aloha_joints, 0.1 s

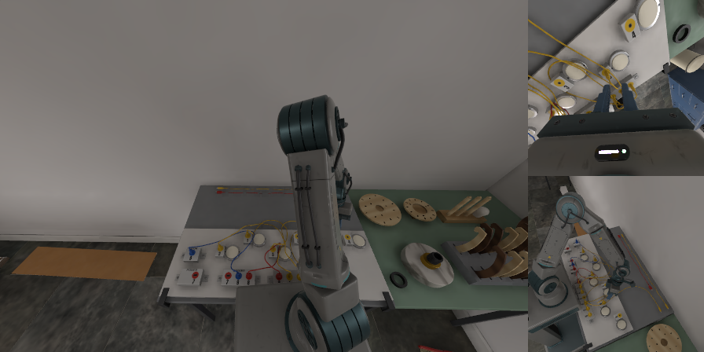R joints -18 32 -46 128 11 48 -2, 336 -156 155, -38 -8 -92, -50 -82 28, 21. Torso joints 569. Base. Camera 5 144 785, 72 -5 -69, -7 -100 0
[-0.317, 0.560, -0.807, 2.235, 0.194, 0.837, -0.032, 0.19, 0.569, 0.000, 0.000, 0.000]

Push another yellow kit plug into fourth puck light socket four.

[-0.343, 0.592, -0.849, 2.177, 0.217, 0.789, 0.081, 0.19, 0.569, 0.000, 0.000, 0.000]
